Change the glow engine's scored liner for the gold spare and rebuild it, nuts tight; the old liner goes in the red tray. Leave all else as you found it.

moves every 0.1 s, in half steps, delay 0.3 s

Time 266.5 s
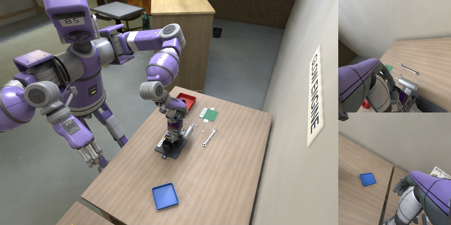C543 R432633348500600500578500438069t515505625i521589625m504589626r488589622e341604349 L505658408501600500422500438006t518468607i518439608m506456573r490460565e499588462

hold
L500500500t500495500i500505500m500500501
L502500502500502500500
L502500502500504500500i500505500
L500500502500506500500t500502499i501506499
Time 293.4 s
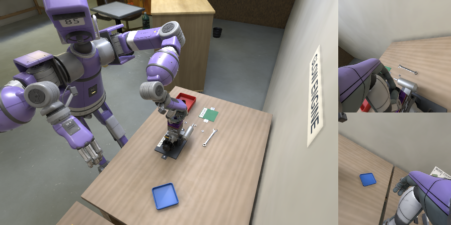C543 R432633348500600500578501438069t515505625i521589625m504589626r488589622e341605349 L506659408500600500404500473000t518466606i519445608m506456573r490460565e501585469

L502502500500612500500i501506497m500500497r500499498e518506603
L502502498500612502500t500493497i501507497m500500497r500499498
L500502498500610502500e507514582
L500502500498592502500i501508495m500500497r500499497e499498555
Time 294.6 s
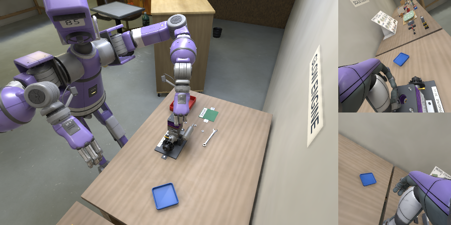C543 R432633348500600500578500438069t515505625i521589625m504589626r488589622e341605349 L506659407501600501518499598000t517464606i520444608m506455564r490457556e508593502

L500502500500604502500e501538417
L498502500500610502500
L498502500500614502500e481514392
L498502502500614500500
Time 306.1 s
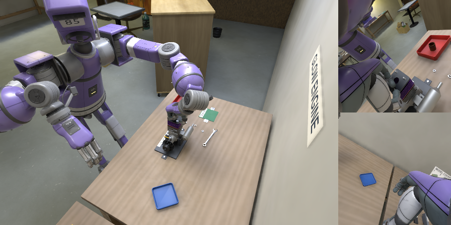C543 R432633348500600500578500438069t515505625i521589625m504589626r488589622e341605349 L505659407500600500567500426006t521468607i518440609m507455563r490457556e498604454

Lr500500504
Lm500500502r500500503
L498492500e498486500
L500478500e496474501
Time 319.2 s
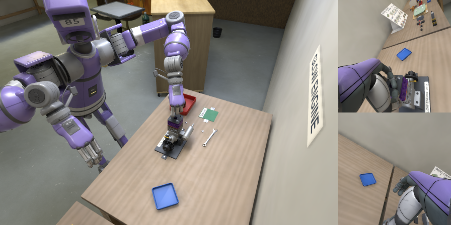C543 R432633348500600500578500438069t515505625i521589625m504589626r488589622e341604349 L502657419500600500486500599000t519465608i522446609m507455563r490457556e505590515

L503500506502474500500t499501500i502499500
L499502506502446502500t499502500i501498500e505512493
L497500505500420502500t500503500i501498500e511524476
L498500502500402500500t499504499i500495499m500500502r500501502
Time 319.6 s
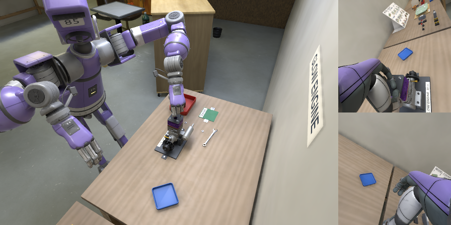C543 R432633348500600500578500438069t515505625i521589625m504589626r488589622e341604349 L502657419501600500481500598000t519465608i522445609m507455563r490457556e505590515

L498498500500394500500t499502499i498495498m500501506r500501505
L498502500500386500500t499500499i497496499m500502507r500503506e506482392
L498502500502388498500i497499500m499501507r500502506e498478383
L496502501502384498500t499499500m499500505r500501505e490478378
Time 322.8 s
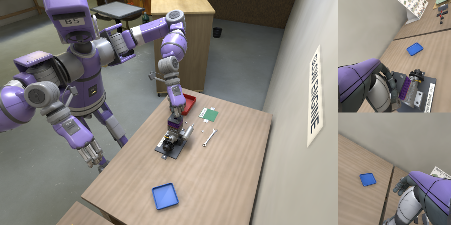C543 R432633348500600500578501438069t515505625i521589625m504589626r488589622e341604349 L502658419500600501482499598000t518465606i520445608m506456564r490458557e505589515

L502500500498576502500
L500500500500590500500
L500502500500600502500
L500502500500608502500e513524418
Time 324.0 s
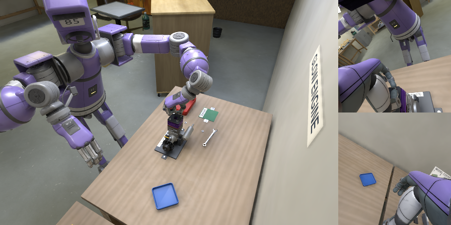C543 R432633348500600500578500438069t515505625i521589625m504589626r488589622e341604349 L501658419501600500597499477000t518464606i519444609m506455563r490457556e508603478

hold
L502500500t500495498i501507496
L504500499500496500500t500499500i500501500
L504500497500486502500t500501500i500499500
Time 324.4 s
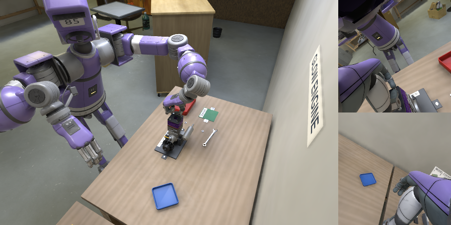C543 R432633348500600500578500438069t515505625i521589625m504589626r488589622e341604349 L501658419501600500592499462000t518464606i519444609m506455562r490457555e507604476

L504498497500472502500t500502500i500498500
L504498499500438500500t500503500i500498499e511496549
L504496499500406500500t500504500i500498499
L504496501500388500500t500502500e512492601
L502498502500384500500t501500500i500499500
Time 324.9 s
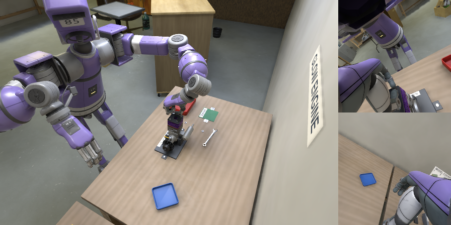C543 R432633348500600500578501438069t515505625i521589625m504589626r488589622e341604349 L501658419500600500599500484003t517466606i518441609m506455562r490457555e508604481

L502500502498384502500t500499500e496482607
L502500502498384502500
L500498502498394500500i500498500m500501502r500501502
Re500500498 L498498502498404500500e483460557
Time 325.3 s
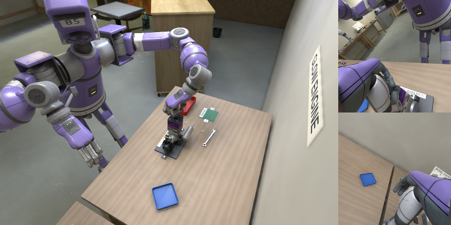C543 R432633348500600500578501438069t515505625i521589625m504589626r488589622e341604349 L502658419501600501585498552005t518467606i518440608m506455562r490457555e510601502

L498498500498414500500i500499500m500501502r500501502
L498498500498422500500m500501505r500502505
L498500502498424502500i500501499m500500506r500502506e492480513
L498500502500424502500m500500506r500501506e501508506
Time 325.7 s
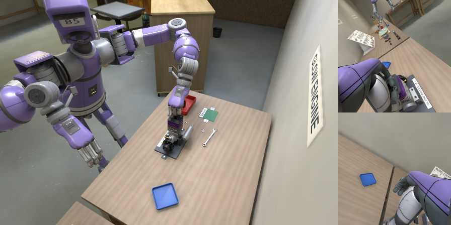C543 R432633348500600500578501438069t515505625i521589625m504589626r488589622e341604349 L503658420501600501528499596005t517467606i518438608m506456564r490458557e506593514

L500502502500418500500m500500505r500500504e509532491
L500500500500408498500
L500498500498398498500m500500502
L500498500500392498500m500500502r500500501
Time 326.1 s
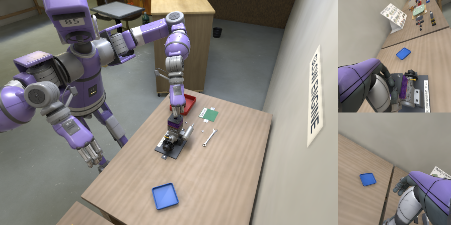C543 R432633348500600500578501438069t515505625i521589625m504589626r488589622e341604349 L502658420499600501474499596005t517467606i518438608m506456571r490460564e506594516

L500500500500386500500e506480392
L498500498500386500500
L498500500502386500500e492490382
L496502501504386499500e482482385
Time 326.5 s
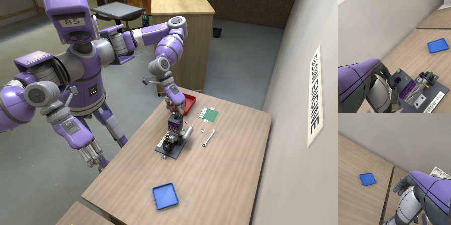C543 R432633348500600500578500438069t515505625i521589625m504589626r488589622e341604349 L502658420499600500415500552005t517467606i518438608m506457574r490459566e508593500

Re498498498 L496502499504386499500e467460393
L498504498502388500500e459448407
L498504500502420500500e467462438
L500498500500468500500
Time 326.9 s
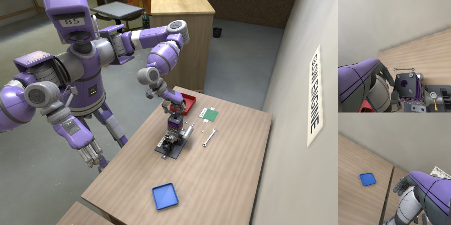C543 R432632348500600500578500438069t515505625i521589625m504589626r488589622e341604349 L501658420500600499404499474005t517467606i518438608m506457574r490459566e505588477

L500500502500494500500
hold
Lt500499500i500501500
Lt500496500i500505500
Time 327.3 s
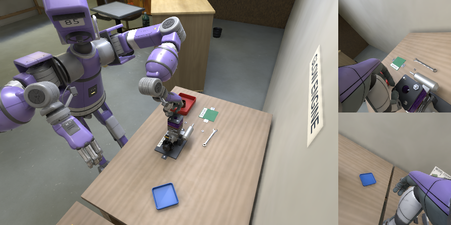C543 R432633348500600500578501438069t515505625i521589625m504589626r488589622e341604349 L501658420500600500425500433005t517467606i518438608m506457574r490459566e501583470

hold
L502502500500502500500t500499500i500505500
L502502502500504500500t500502500i500505500
L502502502500512500500i500505500
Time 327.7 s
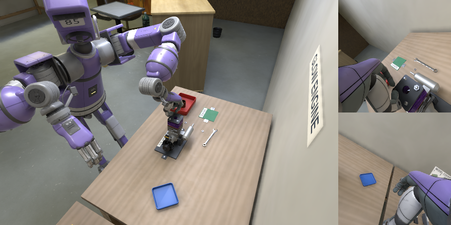C543 R432633348500600500578500438069t515505625i521589625m504589626r488589622e341604349 L501658420500600500425500434002t517465606i518441608m506457574r490459566e501583470

L500500500500526500500t501498499i501502499m500500499
L500500500500558500500t501495498i501502498m500500498r500500498
L502500500500590500500t501493498i501504497m500500497r500500497e512484559
L504502499500608500500m500500497
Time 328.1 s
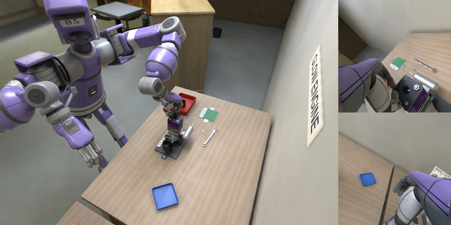C543 R432633348500600500578501438069t515505625i521589625m504589626r488589622e341604349 L502658420500600500421500439001t517467606i519445609m506457574r490459566e501583471

L504502499500612500500i501506497m500500497r500500497e515494595
L502502500500612500500t501493497m500500497r500500497
L502502498500612500500t501492496i501507496m500500497
L502502498500612502500i501508496m500500497r500500497
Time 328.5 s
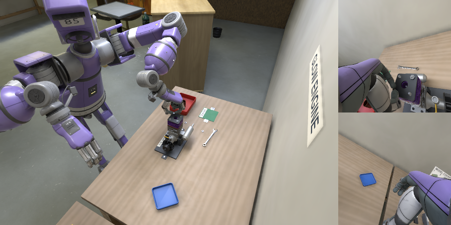C543 R432633348500600500578500438069t515505625i521589625m504589626r488589622e341604349 L502658420500600500400500500000t518465606i519445608m506457571r490459563e504581487

L502502500500606502500t501491496m500500497
L502502500500598500500i502509495m500500497r500499498
L502502500498586500500
L502502500498576502500t501491495m500499498r500499498
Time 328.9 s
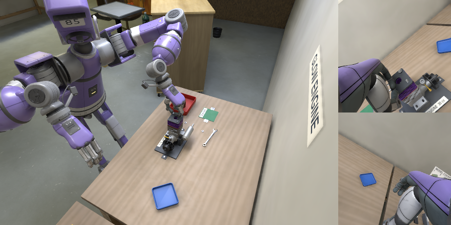C543 R432633348500600500578500438069t515505625i521589625m504589626r488589622e341604349 L502658420500600501431499572000t518465606i519444608m506457567r490459559e506586508

L500502498500570502500e504522512
L500502498500570500500e510546503
L502502498500570502500m500499499r499499499e516564500
L500502498500578502500e516576484
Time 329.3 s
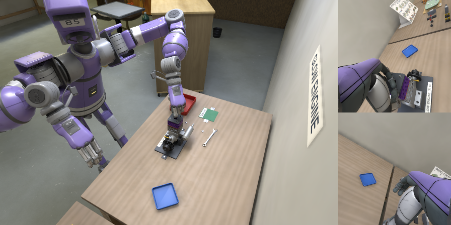C543 R432633348500600500578500438069t515505625i521589625m504589626r488589622e341604349 L502658419500600500485500599000t518464606i520444608m506456564r490458557e505589515

L500502500500588500500
L500502500500598500500
L500502500500606500500
L498502500500612500500
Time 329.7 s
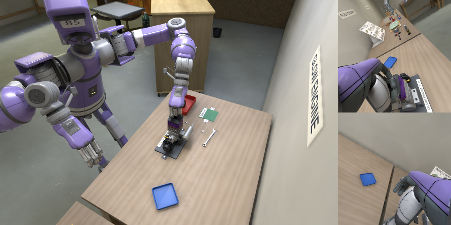C543 R432632348500600500578500438069t515505625i521589625m504589626r488589622e341604349 L502658419500600500539499592000t518464606i520444608m506455563r489457556e508603511

L498502500500614500500e502508393
L498502500500616500500
L498502500502612500500e486490395
L498502502502598500500
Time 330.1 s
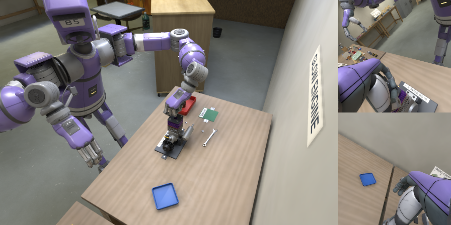C543 R432633348500600500578500438069t515505625i521589625m504589626r488589622e341604349 L501658419500600499592500538000t518464606i520444608m506455563r489457556e510607493

L500502502502560498500
L500502500500520498500
hold
hold
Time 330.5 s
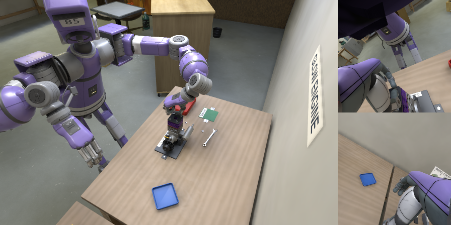C543 R432633348500600500578501438069t515505625i521589625m504589626r488589622e341604349 L501658419499600500594501466000t518464606i520444608m506455563r489457556e507606477

L502500500t501494498i500507496
L504500499500496500500t500499499i500502499
L504500499500488500500t500501500i500499500
L504500499500472500500t500502500i500499500e505492520
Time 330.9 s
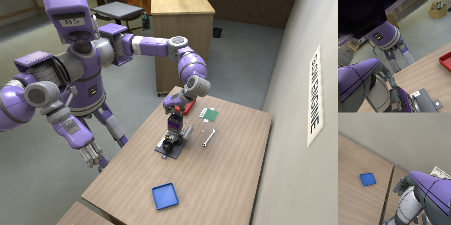C543 R432633348500600500578500438069t515505625i521589625m504589626r488589622e341604349 L501658419500600500593500462000t518464606i520444608m506455563r489457556e507606476

L504498499500438500500t500503501i500498500
L504496499500406500500t500504500i500498500
L504496501500390500500t500502500i500498499e511498599
L504498501498386500500t500500499
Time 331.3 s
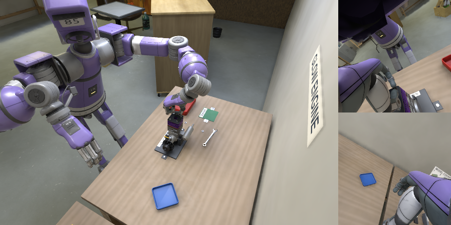C543 R432633348500600500578501438069t515505625i521589625m504589626r488589622e341604349 L501658419500600500597500477002t518465606i520442609m506455563r489457556e509605481

L502498502498384500500t500499500e497486609
L500500502498386502500i500498500m500501502r500501502
L500498502498394502500m500501504r500501504e486472579
L500498502498404500500i499499500m500500506r500501505
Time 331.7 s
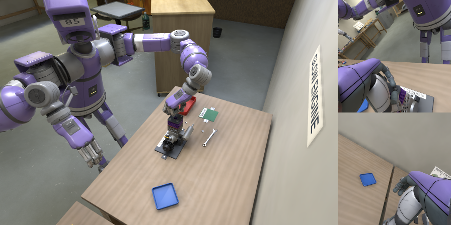C543 R432633348500600500578500438069t515505625i521589625m504589626r488589622e341604349 L502658419501600501579499561005t517467606i520440608m506455563r489457556e510604502

Re500502500 L500498500498414500500m500500506r501501506e485458540
L498500500498418500500m500500506r501501505
L496500503500422500500m500501505r500501504e494480513
L498500502500422500500
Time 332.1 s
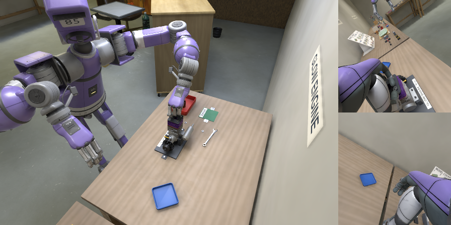C543 R432633348500600500578501438069t515505625i521589625m504589626r488589622e341604349 L503658420500600501528499596005t517467606i519438608m506455568r489458561e507597515

L500498502500416500500
L500498500498414500500i499501500r500500501
L500498500498402498500
L500500500500392498500
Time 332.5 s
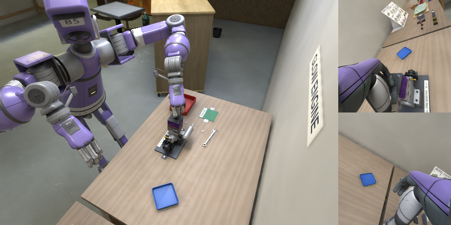C543 R432633348500600500578500438069t515505625i521589625m504589626r488589622e341604349 L502658420500600501471499596005t517467606i519438608m506456574r490460565e506594515

L498500498500386500500e508486392
L498500498500384500500
L498500500502382500500e492490378
L496502501502384500500e482480385
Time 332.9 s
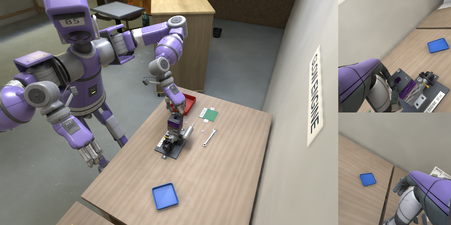C543 R432633348500600500578501438069t515505625i521589625m504589626r488589622e341604349 L502658420500600500410500544004t517467606i518439608m506457574r490460566e508593500

Re498496498 L496504499502386500500e467456393
L496506499502388500500e459448407
L498502498502422500500e467464436
L498500500502466500500
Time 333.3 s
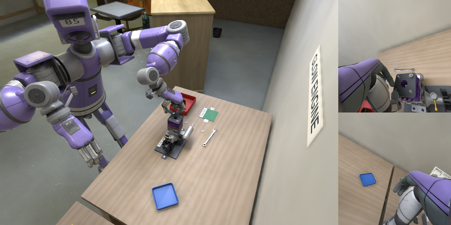C543 R432633348500600500578500438069t515505625i521589625m504589626r488589622e341604349 L501658420500600499404500473004t517467606i518439608m506457574r490460566e505588477

L500498502
hold
Lt500499501i500502500
Lt500496501i501505500
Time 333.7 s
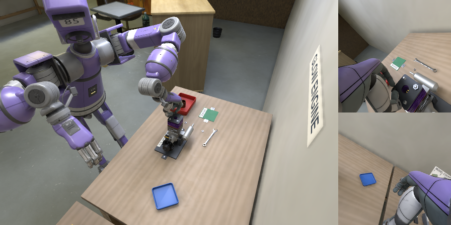C543 R432633348500600500578501438069t515505625i521589625m504589626r488589622e341604349 L501658420501600500426501433004t517467606i518439608m506457574r490460566e501583469

L502502500498502502500t500496500i501505500
L502502502i501505500
L502502502500504500500t500502499i500501499
L502502502500512500500t501498498i501503498m500500499r500500499
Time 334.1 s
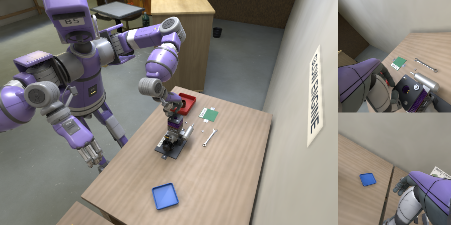C543 R432633348500600500578501438069t515505625i521589625m504589626r488589622e341604349 L501658420500600500425501434001t517465607i518442608m506457574r490460566e501583469

L502502500500526500500i500503498m500500497r500500497
L502500500500558500500t500496499
L502500500500590500500t500495498i500503498m500500497r500500497e512484559
L502500500500610500500i501504498m500500497r500499497
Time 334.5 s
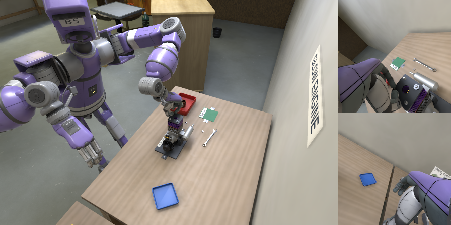C543 R432633348500600500578501438069t515505625i521589625m504589626r488589622e341604349 L501659420500600500421500438000t518466606i519444607m506456573r490460566e501583471

L502500500500614500500t501494498i501505498m500500497e515494595
L504500499500614500500t501493497m500500497r500499498
L504500499500612500500i501506497r500499498e509514612
L502502498498610502500t500492496i501507496m500499498r500499498e507534612
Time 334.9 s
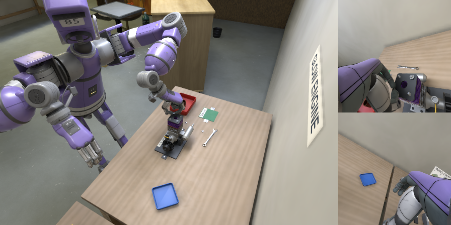C543 R432633348500600500578501438069t515505625i521589625m504589626r488589622e341604349 L502659420500600500400500500000t518465606i519444608m507456569r490459561e504581486

L502502498498610502500
L502502500498596500500t501491495i502509495m500499498r500500498
L502502500500586500500
L502502500500576502500
